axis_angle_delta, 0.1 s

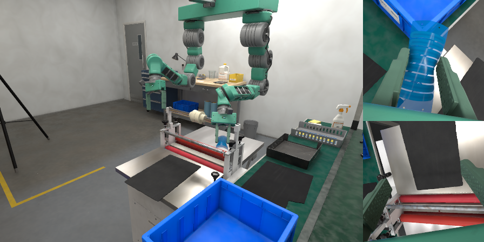R 457 -28 1132, 18 27 -95, 24 -94 -23, 104. L 361 361 1033, 46 38 -80, 64 -76 0, 39. Base. Camera 1039 896 1434, -60 -73 -33, -77 64 0

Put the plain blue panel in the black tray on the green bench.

right position: -0.1 -0.1 0.0; rotation: 0.57 -0.75 -0.32 0.1
left position: -0.1 -0.1 -0.1; rotation: 0.66 0.46 0.60 0.1; gripper: 3.9
base: -5.9 -0.3 7.0
